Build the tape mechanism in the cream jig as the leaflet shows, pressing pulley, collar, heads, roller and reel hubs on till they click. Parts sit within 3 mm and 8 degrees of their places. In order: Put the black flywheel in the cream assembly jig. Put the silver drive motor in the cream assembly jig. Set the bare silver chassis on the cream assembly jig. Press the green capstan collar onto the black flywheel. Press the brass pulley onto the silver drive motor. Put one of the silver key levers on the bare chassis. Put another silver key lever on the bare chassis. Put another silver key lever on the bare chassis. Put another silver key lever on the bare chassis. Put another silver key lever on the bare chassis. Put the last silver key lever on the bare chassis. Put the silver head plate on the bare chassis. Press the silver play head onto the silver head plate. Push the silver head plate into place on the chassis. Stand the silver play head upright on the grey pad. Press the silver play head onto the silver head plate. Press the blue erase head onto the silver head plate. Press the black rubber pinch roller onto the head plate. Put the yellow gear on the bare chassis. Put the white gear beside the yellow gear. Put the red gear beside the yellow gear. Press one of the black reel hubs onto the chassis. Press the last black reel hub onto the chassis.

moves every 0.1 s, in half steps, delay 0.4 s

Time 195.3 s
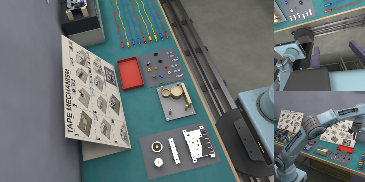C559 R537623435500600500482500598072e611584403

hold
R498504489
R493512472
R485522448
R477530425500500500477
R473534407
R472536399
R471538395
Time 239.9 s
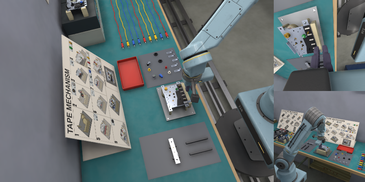C559 R531677357500600500598500519008e591580387

R494536576
R495536558
R495530538
R498524522500502500500
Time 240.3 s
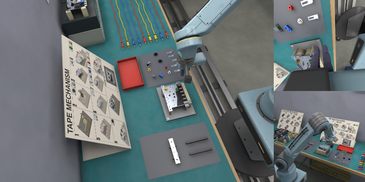C559 R530683379500600500598500519008e593585398

R499514508
hold
hold
hold
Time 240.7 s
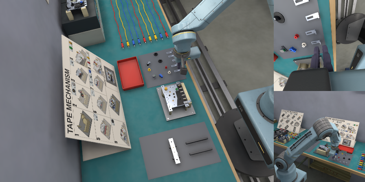C559 R528691392500600500598500518008e593592407

R500504500
R500508500
R500512500
R500514500
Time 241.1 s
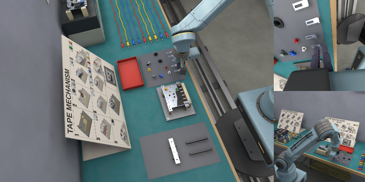C559 R528693393500600500598500518008e592593407

R502510500
R504504501500500500492
hold
hold
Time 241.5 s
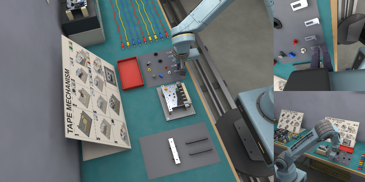C559 R528695393500600500598500518008e591594407

hold
hold
hold
R500496500
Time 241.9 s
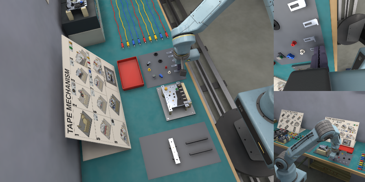C559 R529695393500600500598500518001e591594408

R500480500
R501462494
R502446470
R503440442
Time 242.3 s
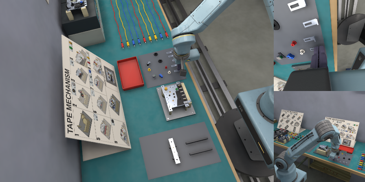C559 R529695393500600500598500518001e591594408

R506444412500498500500
R508456394
R507468387
R508478392
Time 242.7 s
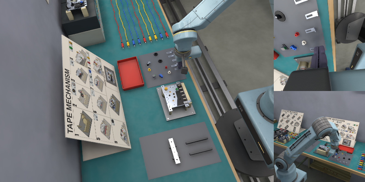C559 R529686389500600500598500518001e594590404

R508490402498498500500
R505500420
R504510446
R502516466
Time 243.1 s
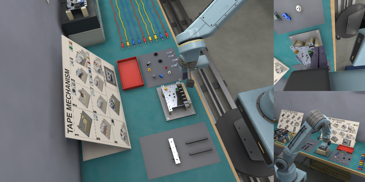C559 R531677366500600500598500518001e594582393

R501512484
hold
R500500500
hold
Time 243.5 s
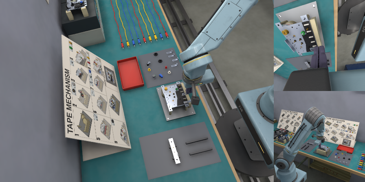C559 R532678350500600500598500519001e588580385

R500502500
R500512502
R500524502
R500520502
R500510500
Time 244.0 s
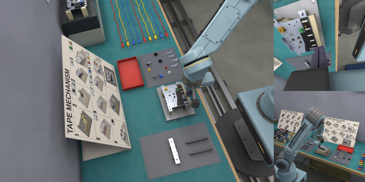C559 R532679349500600500598500519001e587580385

R500506498
R500506500
R500504500
hold
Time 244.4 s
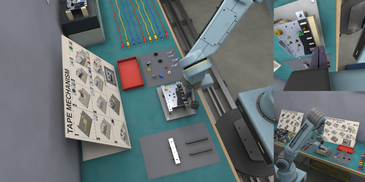C559 R532682350500600500598500519001e585581386

hold
R500502500500498498514
R500502500500498498503
R500500500500500500500
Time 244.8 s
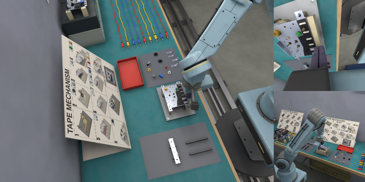C559 R532683349500600500598500519001e585582386

R498496500
R498486502
R499472504
R498468522
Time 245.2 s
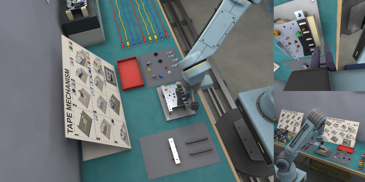C559 R532684349501600500598499520009e584582386

R492476551
R491492580
R490504598500498500500
R489516604
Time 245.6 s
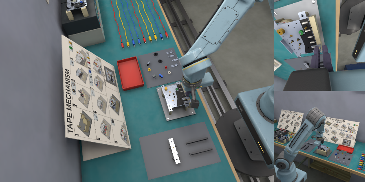C559 R531679350500600500598500520008e586581385

R486524605
R487530603
R488534597502498500500
R490536586
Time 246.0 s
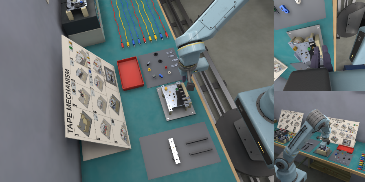C559 R529678368500600500598500521008e592582392

R491536570
R494534552
R496530532
R497520514
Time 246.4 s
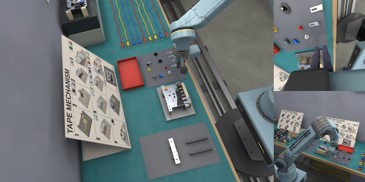C559 R527685390501600500598499522008e594589403

R499510504
hold
hold
hold
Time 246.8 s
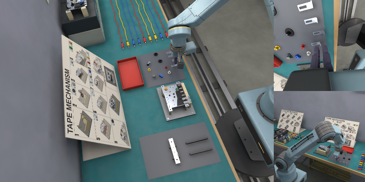C559 R526692400501600500598499522008e593595409

R500504500
R500508500
R500512500
R500514500
R502510500
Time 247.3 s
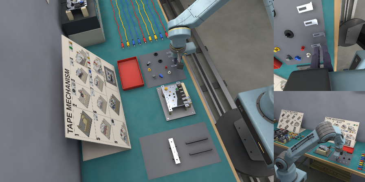C559 R526693400500600500598499522008e592596410

R504504501
R504500501
hold
hold
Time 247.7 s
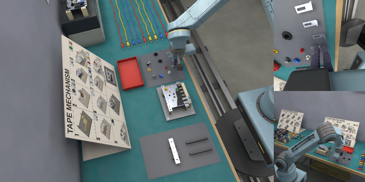C559 R526695400500600500598500522008e591597410

R500500500500500500492
hold
hold
hold
hold
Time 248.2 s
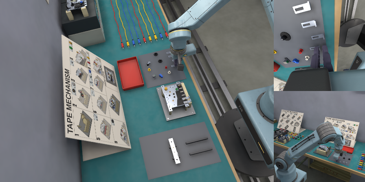C559 R526695400500600500598499522008e591597411

hold
R500498500
R500484500
R501468496
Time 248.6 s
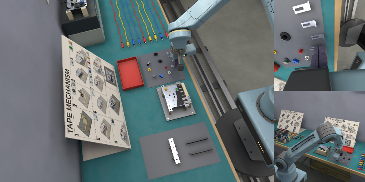C559 R526695400500600500598499522001e591597411

R503456474
R506452446
R508452422
R509456408500502500500
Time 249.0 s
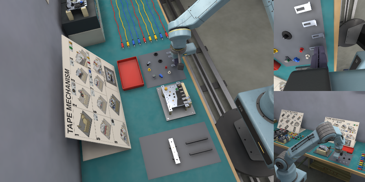C559 R526693400500600500598499522001e592596410

R509462400
R511470400498502500500
R511478398
R510486402
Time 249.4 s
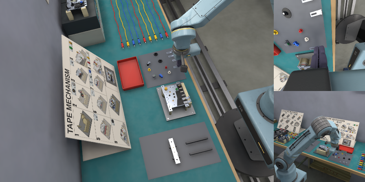C559 R528683387500600501598500521001e594589403

R509500418498502500500
R506512436
R503522460
R502524480
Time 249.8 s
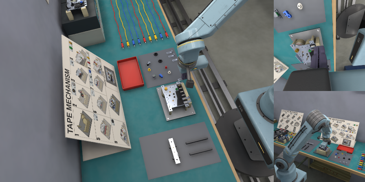C559 R530677365500600500598500520001e593582393

R501516492
R500506498
hold
hold
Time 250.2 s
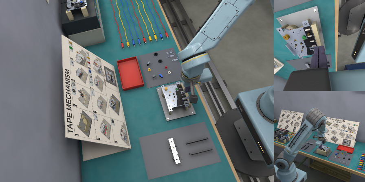C559 R531680353500600500598500519001e588581387

R500502500
R500506500
R500510500
R500512500
hold
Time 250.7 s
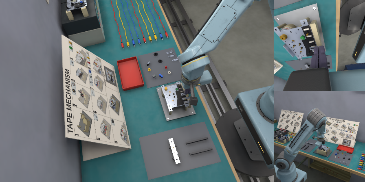C559 R531681353500600500598500519001e587582387

hold
hold
R500502500500500500514
R500502500500500500503
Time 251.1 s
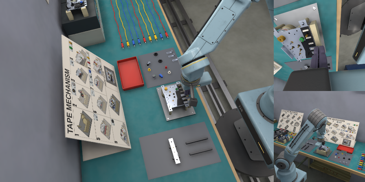C559 R531683353500600500598500519001e585582388

R500500500
R498496500
R498486502
R499474504
R498468522
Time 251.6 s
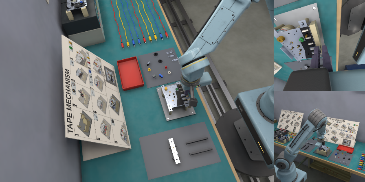C559 R531684353500600500598500519008e585583388

R494474552
R491486580
R488498597
R486508605
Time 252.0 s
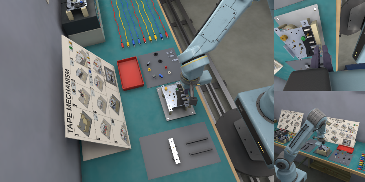C559 R531681353500600500598500519008e587581387

R488516608
R488520608
R486524605
R487526601
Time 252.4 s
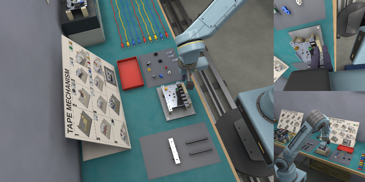C559 R529677369500600499598500519008e593582393

R488530597
R490534588502502500500
R491534570
R495530550
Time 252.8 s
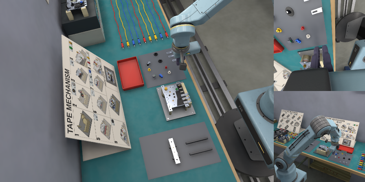C559 R526681392500600499598500520008e596589404

R496528532
R497520516
R499510504
R500502500
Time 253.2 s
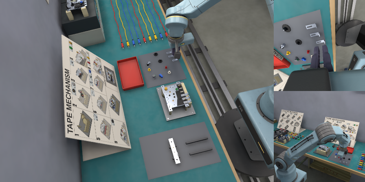C559 R524688411501600500598500519008e595597412

hold
hold
R500504500
R500508500
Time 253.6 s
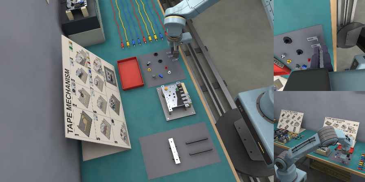C559 R524692415500600500598500519008e594600415

R500514498
R500514498
R502510500
R504504503502500500492
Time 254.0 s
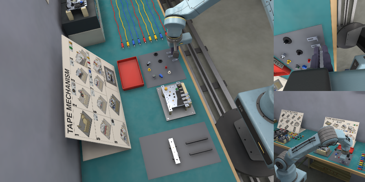C559 R524693415500600500598500519008e594600415

hold
R500500500500500500500
hold
hold
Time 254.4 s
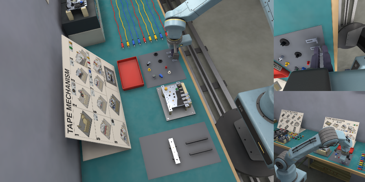C559 R524695415500600500598500519008e593602416

hold
R500496500
R500480500
R501462494
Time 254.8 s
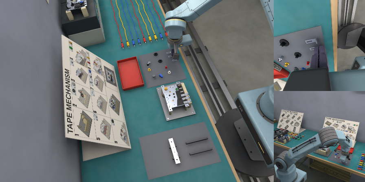C559 R524695415500600500598500519001e593601416

R505454462
R507454428
R510458402
R512464390
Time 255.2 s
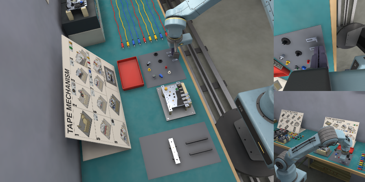C559 R524693415500600500598500519001e594601415

R513470386
R512474382
R512480382
R511486386
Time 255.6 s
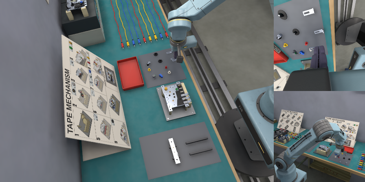C559 R526682396500600501598500519001e596590405

R511496400
R510506416
R506518446
R502522468
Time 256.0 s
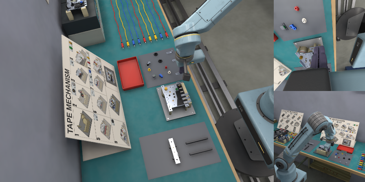C559 R529678374500600501598500519001e594584396

R503516486
hold
R500500502500498500500
hold
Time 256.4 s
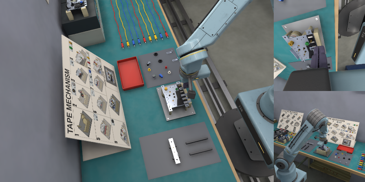C559 R530680358500600501598500519001e589582389

hold
R500502500
R500506500498500500500
R500510500
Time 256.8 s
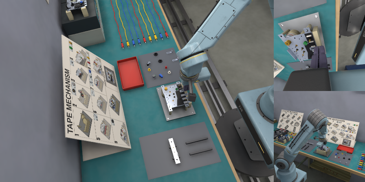C559 R530681357500600500598500520001e588582389

R500512502
R500508500
hold
hold
R500502500500500500514
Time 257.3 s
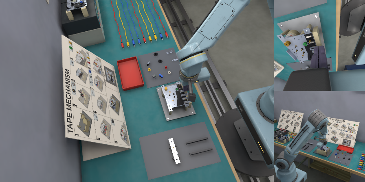C559 R530682357500600500598500520001e587583390

R500502500500500500503
R500500500
R498496500
R498486502
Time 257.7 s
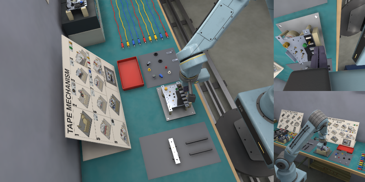C559 R530683357500600500598500520001e586583390

R499474504
R500468522
R496476552
R495490582
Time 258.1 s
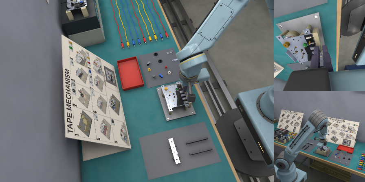C559 R530683357500600500598500520008e586583390

R496504599
R496516607
R494524609502498500500
R493530602
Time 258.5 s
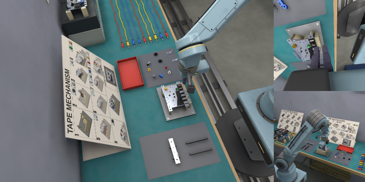C559 R530677365500600500598500520008e592582391

R496534599
R498536589
R497536571
R497534550
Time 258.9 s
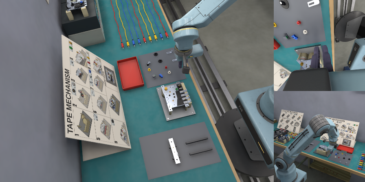C559 R528681388500600500598500521008e596587401

R498528530
R499520516
hold
hold
